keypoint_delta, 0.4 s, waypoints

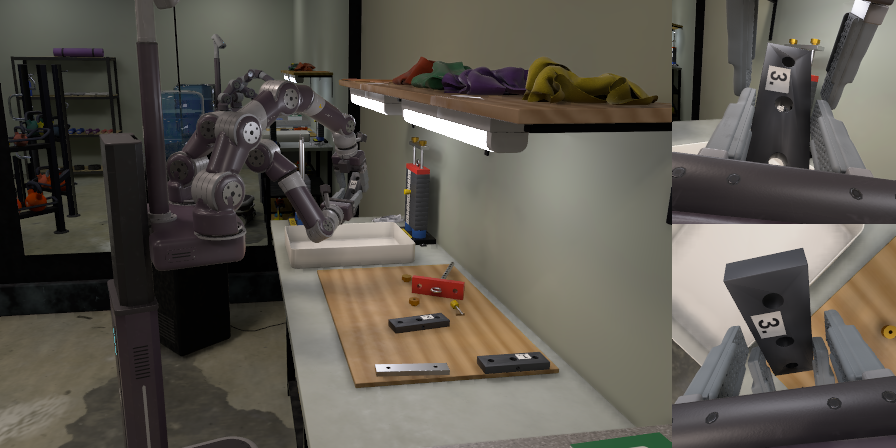R 59 380 1872, 18 92 34, 90 -1 -44, 70. L 48 403 1852, 42 -29 86, 90 0 -44, 50. Base. Camera 662, 0 26 97, 100 0 0

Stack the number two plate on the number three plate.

R501461488501502499500502496 L496497500485500508502500496 B500500500
